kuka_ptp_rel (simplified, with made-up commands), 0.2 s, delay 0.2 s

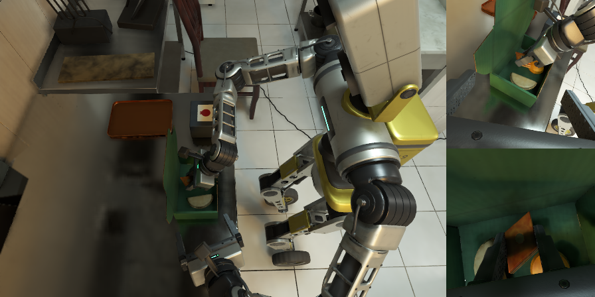R joints 70 9 -86 97 -141 91 86, 471 36 50, 51 -1 -86, -1 -100 0, 35. L joints 19 43 9 113 -82 91 -40, 420 227 199, 28 -81 -52, -94 -33 0, 110. Torso joints 422. Base. Camera 390 385 846, -3 -51 -86, -100 4 2

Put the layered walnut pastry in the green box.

R: PTP_REL {A1 -0.55, A2 -0.05, A3 -0.48, A4 -0.52, A5 -0.60, A6 -0.63, A7 0.16}
R: GRIP(48.8)
L: PTP_REL {A1 0.03, A2 -0.01, A3 -0.03, A4 -0.06, A5 -0.01, A6 0.01, A7 -0.02}
